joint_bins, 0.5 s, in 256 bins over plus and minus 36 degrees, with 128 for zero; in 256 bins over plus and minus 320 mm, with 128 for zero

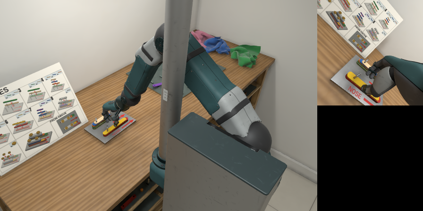R joints -87 51 104 -14 -3, 73 593 61, 3 4 -100, 1 100 4, 28, tips 15 25 124, 23 68 125, 7 69 126. Torso joints 720. Base. Camera -494 -152 924, 59 50 -64, 66 -75 3

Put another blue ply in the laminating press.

134 130 95 166 129 77 128 128 128 128 128 128 128 128 128 128 128 128 128
